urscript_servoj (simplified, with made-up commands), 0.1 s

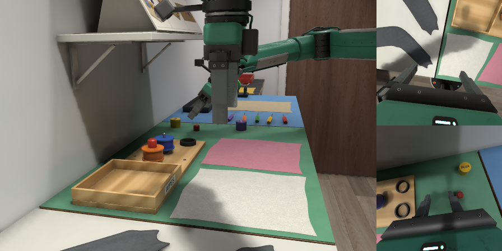R joints 91 53 -98 94 -119 56 53, 745 -327 76, 60 0 -80, -1 -100 -1, 46. L joints 107 49 -93 105 104 -97 57, 559 242 214, 0 0 -100, 0 -100 0, 110. Torso joints 512. Base. Camera 490 748 313, 24 -94 -24, -97 -24 -2
right: servoj([1.5862, 0.9178, -1.7150, 1.6475, -2.0797, 0.9838, 0.9320])
right: rq_move(149)
left: servoj([1.8719, 0.8496, -1.6167, 1.8267, 1.8088, -1.6929, 0.9877])
left: rq_move(0)
set_torso([0.512])
set_base([0.000, 0.000, 0.0000])

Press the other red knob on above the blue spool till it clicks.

right: servoj([1.5862, 0.9851, -1.7297, 1.6234, -2.0401, 0.9298, 0.8430])
